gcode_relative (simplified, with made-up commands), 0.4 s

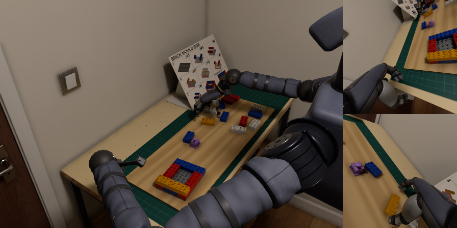R 626 -241 64, -1 1 -100, 86 50 0, 80, tips 15 0 124, 24 94 125, 7 94 125, -10 40 66, -21 39 60. L 560 342 106, 0 0 -100, -76 65 0, 42, tips 15 -18 124, 23 -75 125, 7 -75 125, -10 -40 66, -21 -39 60. Camera -77 727 852, 58 -60 -55, -73 -68 -4

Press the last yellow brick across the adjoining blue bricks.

T1 G91 G1 X1.7 Y-4.0 Z-8.4 A0.1 B-0.3 C-0.8 S80.1
T2 G91 G1 X0.0 Y0.0 Z0.0 A0.0 B0.0 C0.0 S41.8
